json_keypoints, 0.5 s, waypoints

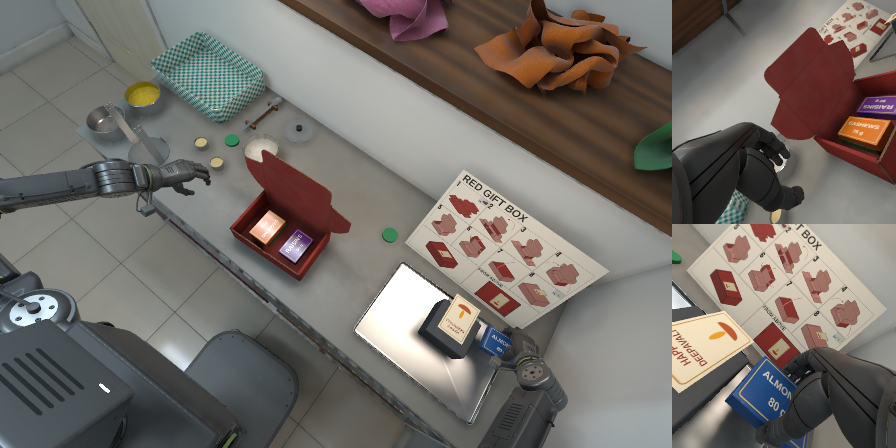R 582 -573 108, 0 0 -100, 100 3 0, 60, tips 13 0 105, 18 73 105, 3 72 106, -11 72 102, -23 69 92. L 459 316 189, 25 -9 -96, -91 33 -26, 36, tips 13 -15 104, 18 -63 105, 3 -64 106, -10 -64 102, -23 -66 92. Base. Camera 257 -178 967, 38 16 -91, 55 -83 8
{"right": {"points": [581.7, -572.6, 228.0, 542.2, -573.9, 107.9, 621.6, -571.2, 108.0], "thumb": [13.2, 0.3, 104.7], "index": [17.9, 72.5, 105.4], "middle": [2.9, 72.4, 105.7], "ring": [-10.6, 72.3, 102.2], "little": [-23.4, 68.6, 92.0]}, "left": {"points": [428.8, 326.5, 305.0, 433.3, 325.3, 181.9, 483.8, 306.9, 196.5], "thumb": [12.6, -15.3, 104.3], "index": [18.0, -63.4, 105.0], "middle": [3.1, -63.7, 105.6], "ring": [-10.1, -64.1, 102.1], "little": [-23.5, -65.8, 91.9]}, "base": [0.0, 0.0, 0.000]}

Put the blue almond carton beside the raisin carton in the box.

{"right": {"points": [577.5, -526.5, 257.1, 545.2, -530.9, 137.1, 609.3, -521.3, 137.0], "thumb": [13.8, 15.5, 105.3], "index": [17.8, 64.7, 105.3], "middle": [3.0, 67.0, 105.2], "ring": [-10.5, 69.8, 102.2], "little": [-23.9, 68.6, 91.8]}, "left": {"points": [428.9, 326.6, 305.0, 433.2, 325.3, 181.8, 484.0, 306.7, 196.5], "thumb": [12.5, -15.7, 104.9], "index": [18.0, -63.3, 105.0], "middle": [3.1, -63.8, 105.6], "ring": [-10.2, -64.0, 102.0], "little": [-23.6, -65.8, 91.9]}, "base": [0.0, 0.1, 0.000]}
